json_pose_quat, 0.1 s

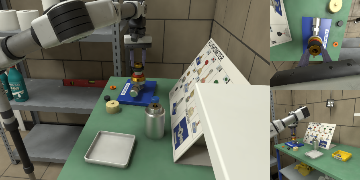R 704 297 151, 1 0 -100, -98 -20 -1, 37. Base. Camera 786 -557 477, -10 88 -47, 99 11 -1
{"arm": {"position": [0.704, 0.297, 0.151], "rotation": [0.005, -0.776, 0.631, -0.003], "gripper": 0.037}, "base": [0.000, 0.000, 0.000]}

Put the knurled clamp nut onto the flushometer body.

{"arm": {"rotation": [0.005, -0.776, 0.630, -0.003], "gripper": 0.050}}
